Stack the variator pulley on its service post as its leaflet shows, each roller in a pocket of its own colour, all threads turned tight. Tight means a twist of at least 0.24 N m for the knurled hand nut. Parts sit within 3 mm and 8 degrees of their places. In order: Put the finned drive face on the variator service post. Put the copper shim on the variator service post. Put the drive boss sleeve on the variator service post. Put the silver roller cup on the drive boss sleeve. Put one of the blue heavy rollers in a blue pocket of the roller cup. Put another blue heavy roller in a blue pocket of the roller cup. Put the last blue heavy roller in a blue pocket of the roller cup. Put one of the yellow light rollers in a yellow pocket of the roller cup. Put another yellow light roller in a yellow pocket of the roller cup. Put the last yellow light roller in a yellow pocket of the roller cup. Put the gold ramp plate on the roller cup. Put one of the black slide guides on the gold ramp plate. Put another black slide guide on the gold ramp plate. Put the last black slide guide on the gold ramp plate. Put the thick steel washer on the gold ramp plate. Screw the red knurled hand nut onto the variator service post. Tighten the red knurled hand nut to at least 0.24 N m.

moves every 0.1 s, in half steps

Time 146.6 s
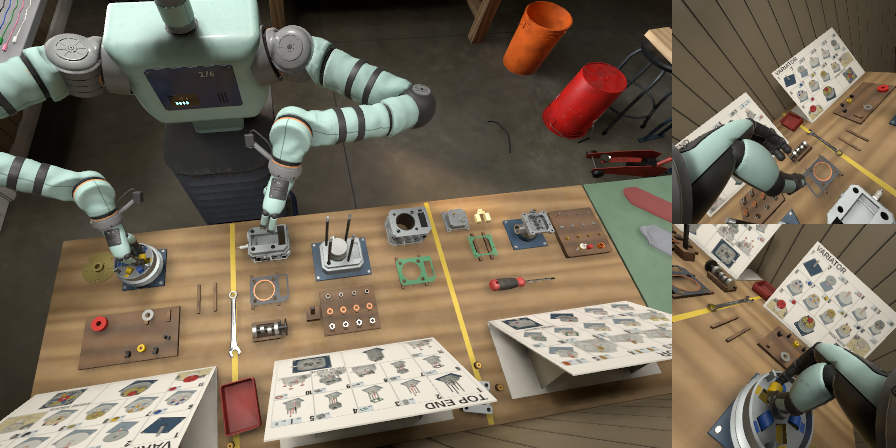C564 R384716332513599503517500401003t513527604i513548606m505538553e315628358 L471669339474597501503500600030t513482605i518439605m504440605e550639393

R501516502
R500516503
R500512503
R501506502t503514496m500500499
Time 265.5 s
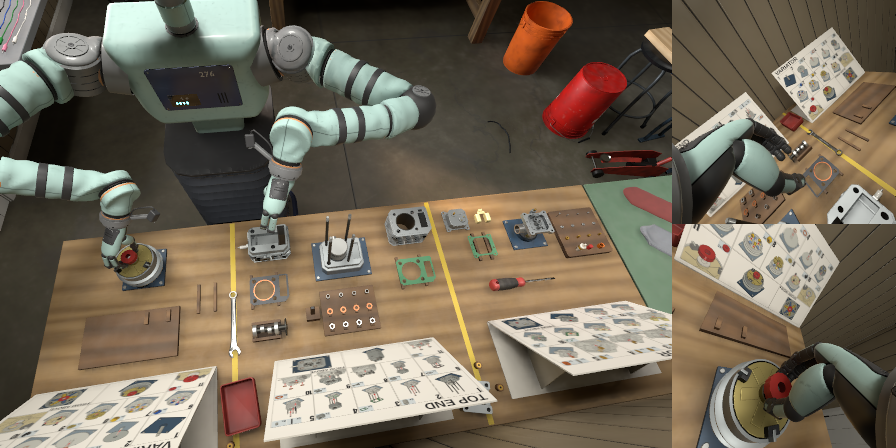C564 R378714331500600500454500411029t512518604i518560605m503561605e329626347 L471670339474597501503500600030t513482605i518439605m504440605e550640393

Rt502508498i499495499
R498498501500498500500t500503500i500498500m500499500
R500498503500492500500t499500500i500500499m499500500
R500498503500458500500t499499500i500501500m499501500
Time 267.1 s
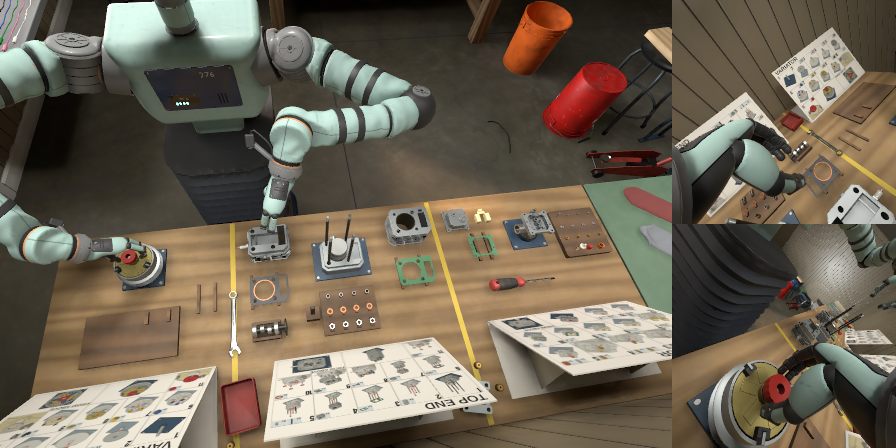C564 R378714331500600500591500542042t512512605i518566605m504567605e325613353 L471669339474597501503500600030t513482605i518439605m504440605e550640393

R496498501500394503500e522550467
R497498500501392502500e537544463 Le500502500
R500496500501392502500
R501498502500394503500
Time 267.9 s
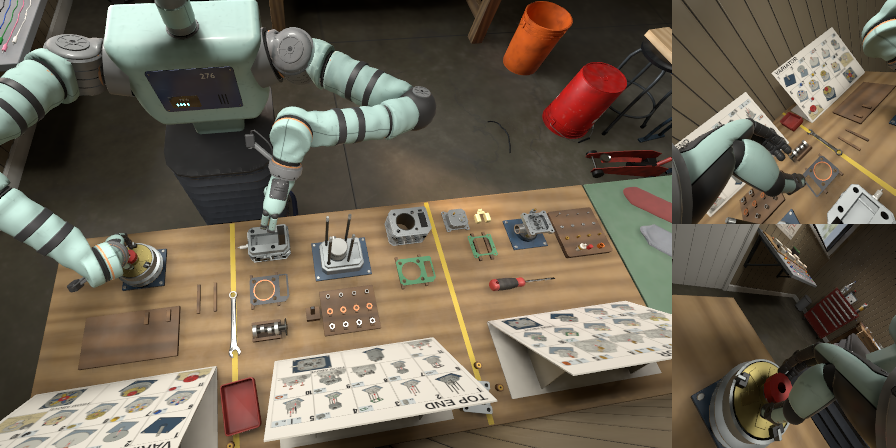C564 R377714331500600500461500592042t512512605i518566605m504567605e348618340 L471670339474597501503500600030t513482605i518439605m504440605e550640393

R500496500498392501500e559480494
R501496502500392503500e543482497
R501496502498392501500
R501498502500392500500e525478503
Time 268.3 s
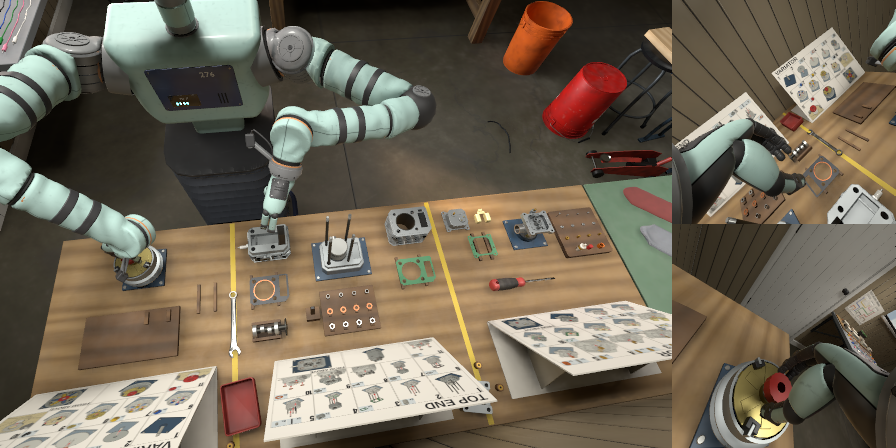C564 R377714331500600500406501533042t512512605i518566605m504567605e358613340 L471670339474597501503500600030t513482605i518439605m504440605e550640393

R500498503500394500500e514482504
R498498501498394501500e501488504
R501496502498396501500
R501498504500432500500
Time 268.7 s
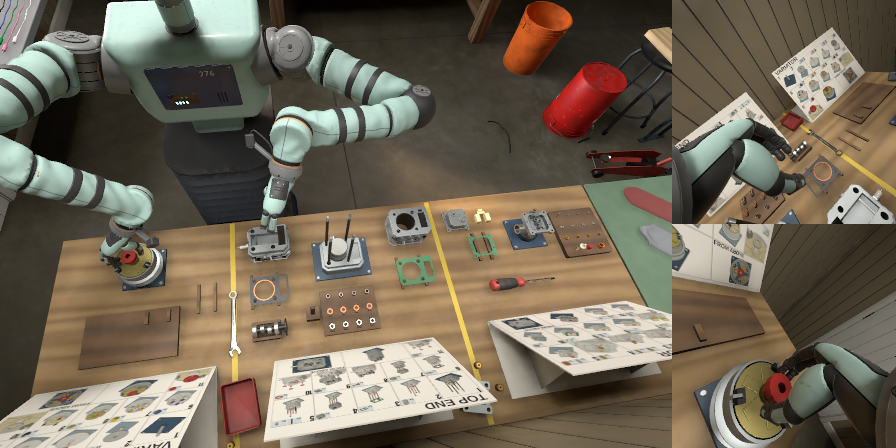C564 R378714331500600500414500449042t512512605i518566605m504567605e359609341 L471670339474597501503500600030t513482605i518439605m504440605e550640394

R501498504499474498500
hold
hold
hold
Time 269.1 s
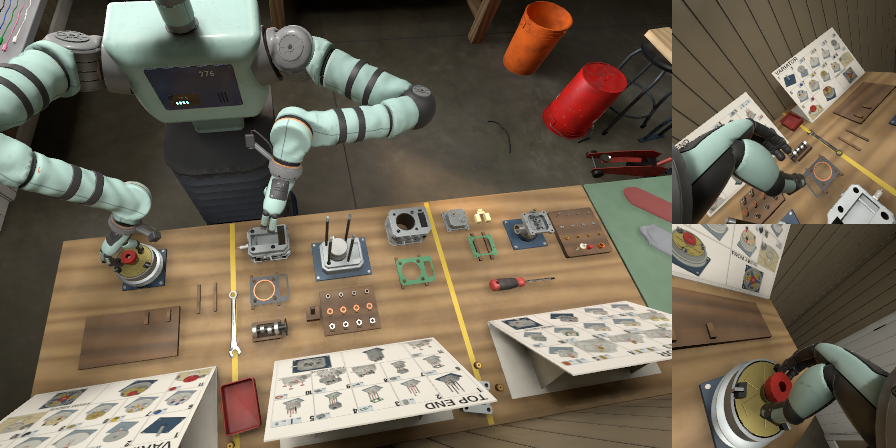C564 R378714331501600500417500444042t512512605i518566605m504567605e360608342 L471670339474597501503500600030t513482605i518439605m504440605e550640393

hold
R497496502t501505500i499496500m500496500
R496496501501502502500i499495500m500495500
R496498501501504502500t500506500i500495500m500495500
R498498501500508500500t500505500i500495500m500495500
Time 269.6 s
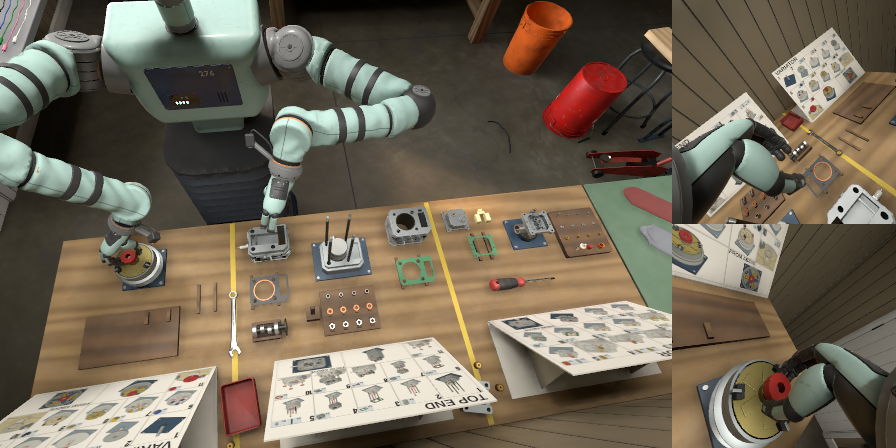C564 R378714331500600500416500445033t513516605i518562605m504562605e359608342 L471669339474597501503500600030t513482605i518439605m504440605e550640393

R498498501500516500500i500498500m500499500
R498498501498528501500t501508498i500495499m500499499
R498498501498558501500t502514497i500492498m500497499
R497498502500584500500
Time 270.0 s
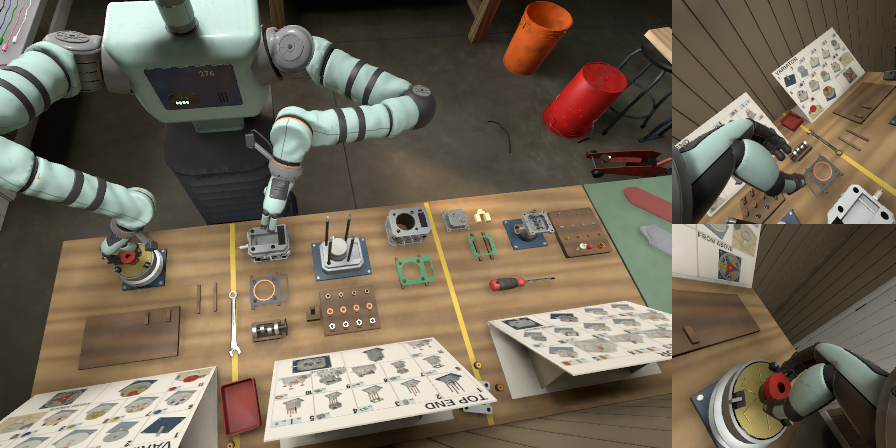C564 R378714331499600500405499469030t512518604i518560605m504561605e359610341 L471670339474597501503500600030t513482605i518439605m504440605e550640393

R496498501500596500500t502514497i499492498m500496499
R496498501500598500500t502515496i499491498
R497498502499598498500t503517496i499489498m500495499
R495498504499598498500
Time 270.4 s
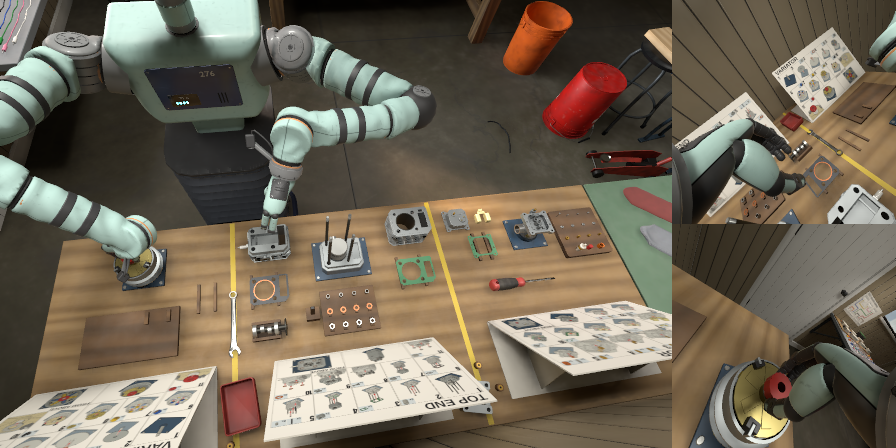C564 R378714331499600500409500542029t512519604i518560605m504560605e354617340 L471670339474597501503500600030t513482605i518439605m504440605e550640394

R495498504502596499500
R495498504502596499500
R497498502499598498500t503514497i499491498m500497499
R497498502499598498500t503513497i499492498
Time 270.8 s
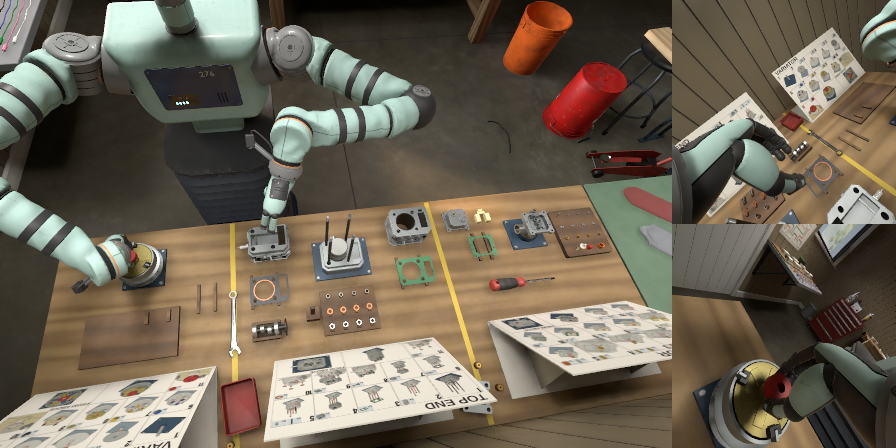C564 R377714331500600500462500593029t512518604i518560605m503560605e342624341 L471670339474597501503500600030t513482605i518439605m504440605e550640394

R495498504500598500500t502512497i499493498
R495498504500598500500t502511498m500498500
R497498502499598498500i499494499
R497498502499598498500t503513497i499493498m501497499
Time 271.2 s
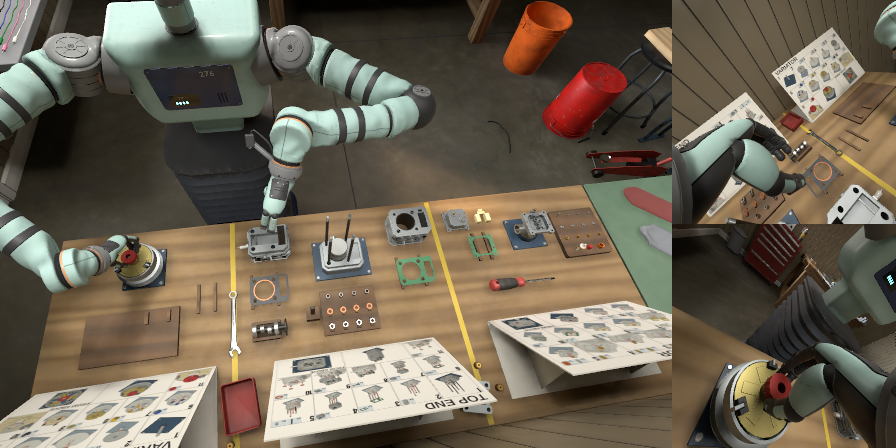C564 R377714331500600500535500593029t512518604i518560605m503560605e327629348 L471670339474596501503500600030t513482605i518439605m504440605e550640394

R498498504499598498500
R498498504499598498500t503512498i500491498
R498498504500598500500t503513497m500496499
R500498503499598498500t504515497i499489498m500495499e453482550
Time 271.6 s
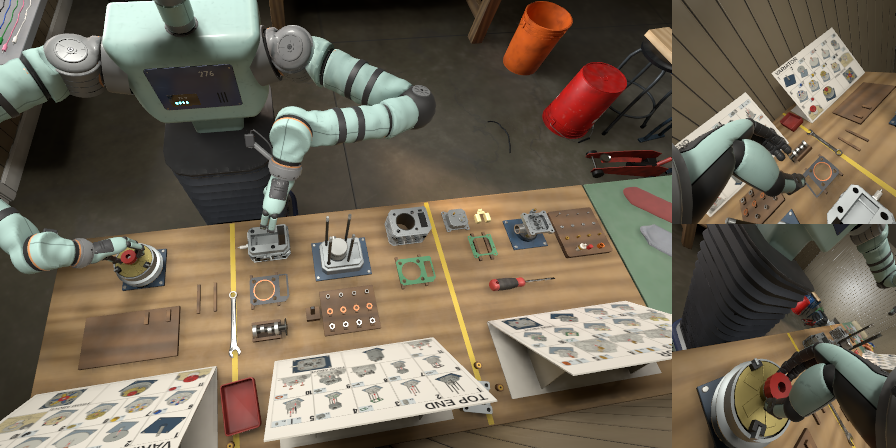C564 R377714331499600500585500552029t512519604i518561605m504561605e313630359 L471670339474597501503500600030t513482605i518439605m504440605e550640394

R500498503499598498500
R497498502499594498500t503514497
R500498503499566498500t502513497
R500498503499534498500t501511498i500489498
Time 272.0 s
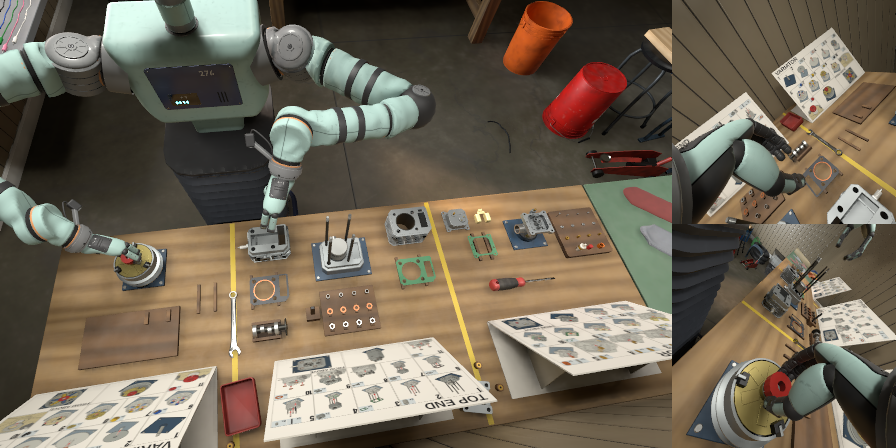C564 R377714331500600500598500480029t514520604i517561606m503561605e309623365 L471669339474597501503500600030t513482605i518439605m504440605e550640393

R500498503499522498500i500490498
R501498502500520500500t501510498
R505496506502518499500i499491498m500496499e542452472
R505496506500518497500t501509498i499492498e551448468
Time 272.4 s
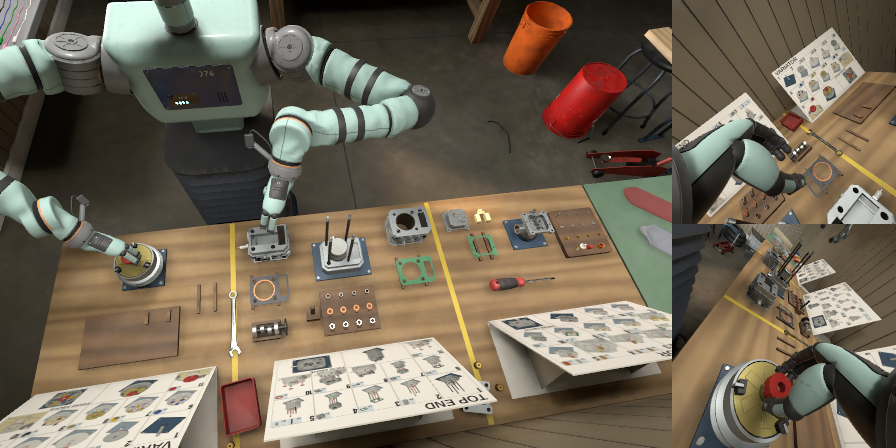C564 R378714331501600500594500467029t513519605i518560605m503560605e314615362 L471669339474597501503500600030t513482605i518439605m504440605e550640393

R501496502498522501500m501497499e537464479
R498496501500522503500t503510498i499494499e512488493
R497498502500522503500t503511498
R500496503498538501500t502512497i499492498m500497499e505498496
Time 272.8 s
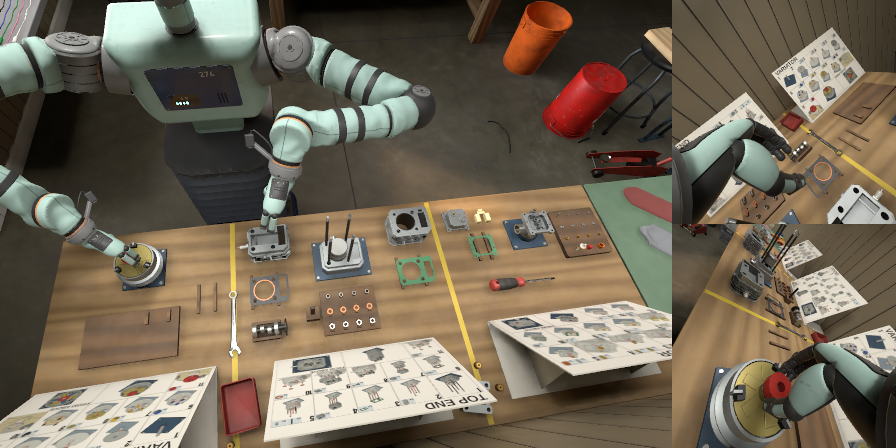C564 R378714331501600500587500450030t513518604i518561605m504561605e318611360 L471669339474597501503500600030t513482605i518439605m504440605e550640393

R501496502500570500500i499491498m500496499e503508495
R501498502500590500500e489530496
R501498502500596500500t501513497e482554494
R498498501500598500500t501515497i500490498e501560479
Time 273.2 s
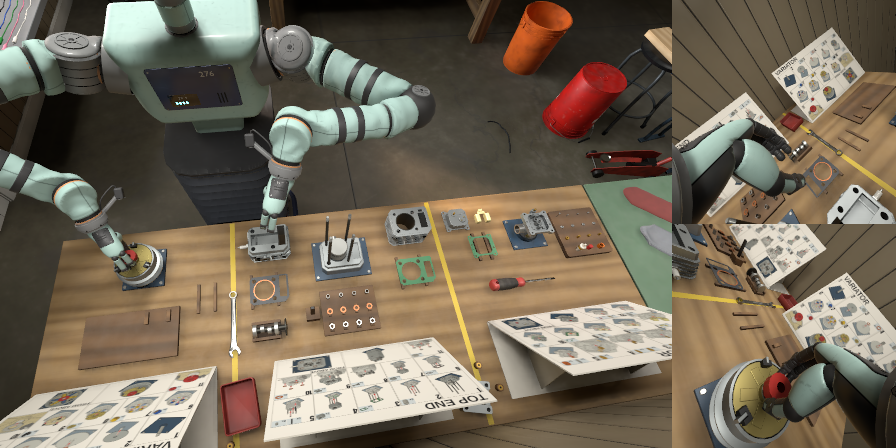C564 R378714331500600500541500409029t513518604i517560605m504560605e317617359 L471669339474597501503500600030t513482605i518439605m504440605e550640393

R498498501500598500500m500496499
R500498500498600501500e547548450
R500498500498598501500
R500498503500574500500t501514497i499491498m500497499
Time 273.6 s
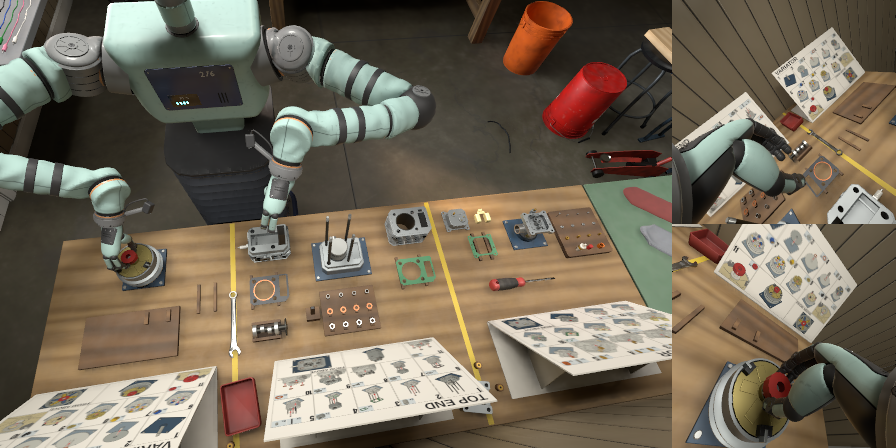C564 R378714331500600500476500403029t514518604i519560605m503560605e325627349 L471670339474597501503500600030t513482605i518439605m504440605e550640393

R500498503500534500500t501513497
R498498501498510501500t501512497i499492498m500498499
hold
Rt501511498
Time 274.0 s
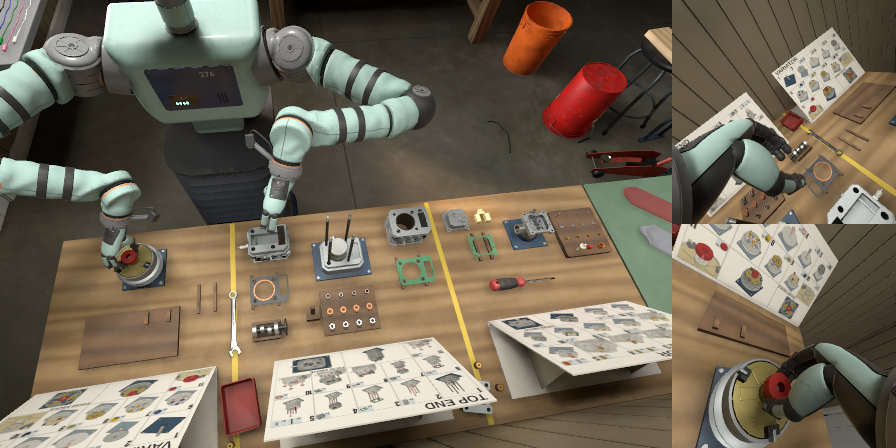C564 R378714331500600500452500412029t513518604i518560605m503560605e329627347 L471669339474597501503500600030t513482605i518439605m504440605e550640393

R498498501500496500500t500506499i499496499m500499500
R497498502500494500500t500500501i500499500m500499500
R495498504500470500500t500499500i500501500m500501500
R495498504500428500500t500499500i500502500m500502500
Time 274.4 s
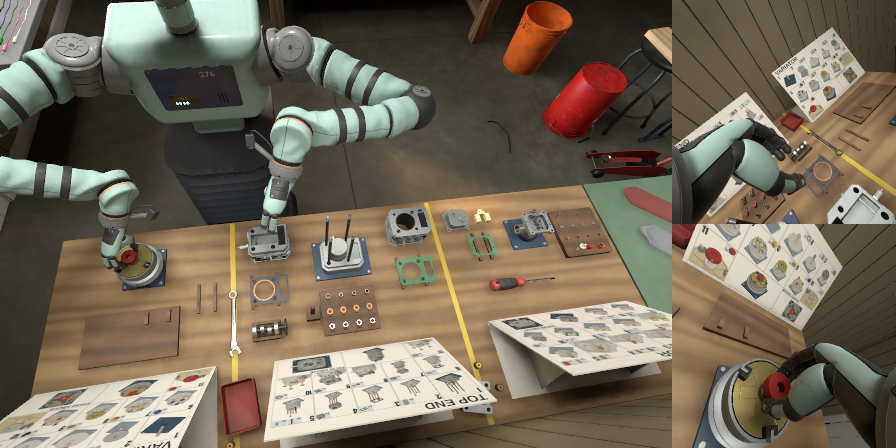C564 R378714331499600500458500409031t513517605i518561605m503560605e326627349 L471670339474597501503500600030t513482605i518439605m504440605e550640393

R497498502500402500500t499498499i500502500m500503500
R498496501499394498500t499498500i500503500m500503500e432474566
R498496501500392497500t500496500i500504500m500505500
R501496502502390499500t500497500i500504500
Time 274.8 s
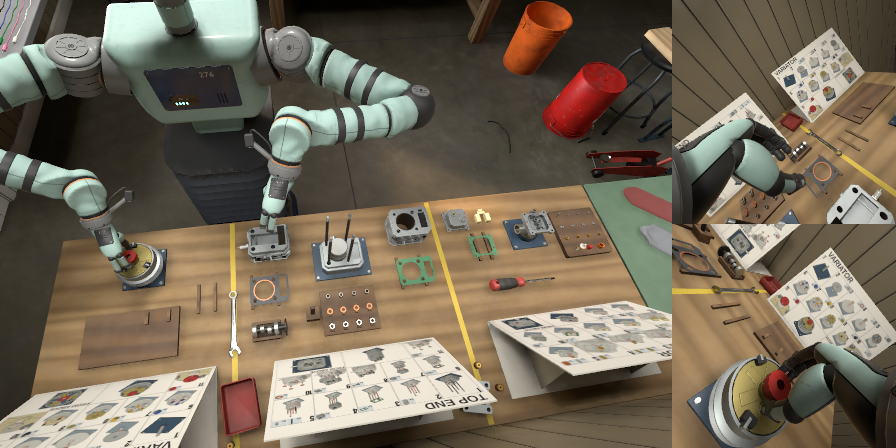C564 R377715331499600500538501407038t513514605i518565605m503564605e312623362 L471669339474597501503500600030t513482605i518439605m504440605e550640393

R501496502500390497500
R503496500500392497500
R503494498499392498500
R502492496499392498500e570460450
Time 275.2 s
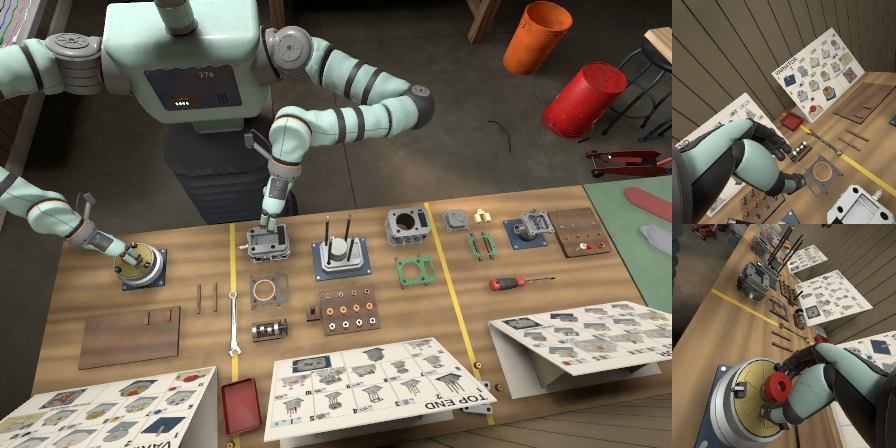C564 R377715331500600499594500466042t513512604i518567605m503567605e318612360 L471669339474597501503500600030t513482605i518439605m504440605e550640393

R501494502500392500500e553490458
R497498505501392502500e537518463
R498498504501392502500e527538466
R497498502501392502500e524550466
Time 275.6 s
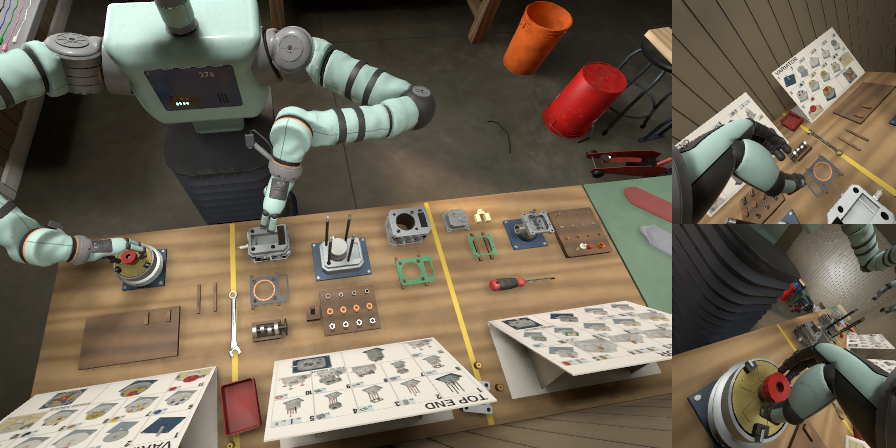C564 R378714331501600499589499546042t513512604i518567605m503567605e326615352 L471670339474597501503500600030t513482605i518439605m504440605e550640393

R497498502501392502500e537542463 Le500502500
R498496501500394503500
R501498502500394503500
R502498503500392503500e572508466
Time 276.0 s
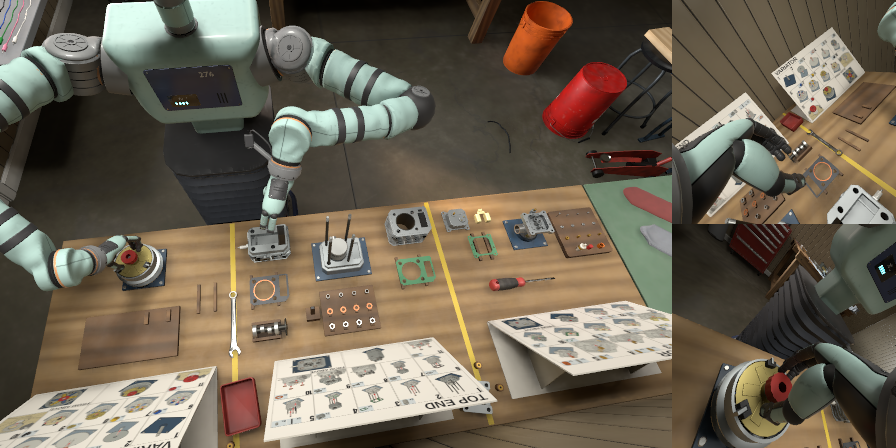C564 R377715331501600500527500596042t513512604i518567605m503567605e337620344 L471670339474597501503500600030t513482605i518439605m504440605e550640393

R502496503500392503500
R501496502498392501500
R500496503500392500500e563484486
R500496503500392503500e554486491
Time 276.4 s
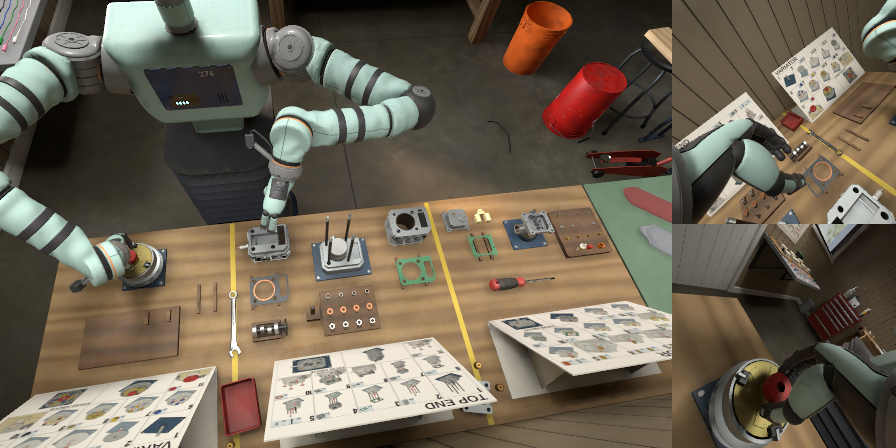C564 R378714331501600500448500585042t513512604i518567605m503567605e351618340 L471670339474597501503500600030t513482605i518439605m504440605e550640393

R498496501500392503500
R498496501498392501500
R498496501498392501500e530480502
R500496503498392501500e512488503
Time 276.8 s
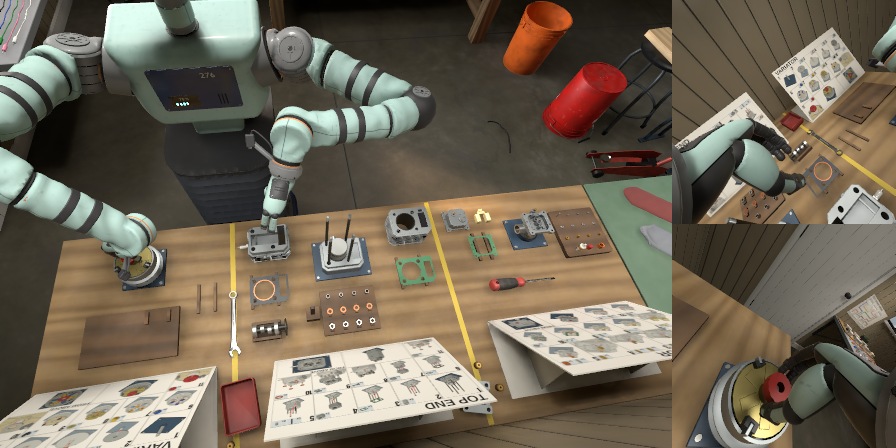C564 R377714331500600500402500520042t513512604i518567605m503567605e359613340 L471670339474597501503500600030t513482605i518439605m504440605e550640393

R497498502498394501500e501484504
R497498502500394500500e487488506
R500496503500418500500
R500496503500460500500
